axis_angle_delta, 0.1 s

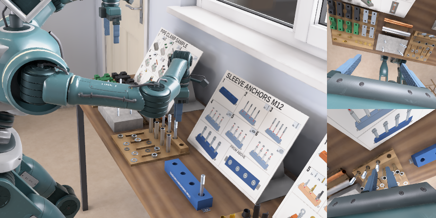R 529 -109 884, -1 0 -100, -27 -96 1, 24. L 402 253 1089, 0 0 -100, 0 -100 0, 110. Base. Camera -84 -1330 1547, 38 82 -42, 92 -40 4

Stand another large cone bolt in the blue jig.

right position: 0.4 1.3 -0.1; rotation: 0.49 -0.87 0.06 0.3
left position: 0.0 0.0 0.0
base: 0.0 0.0 0.0
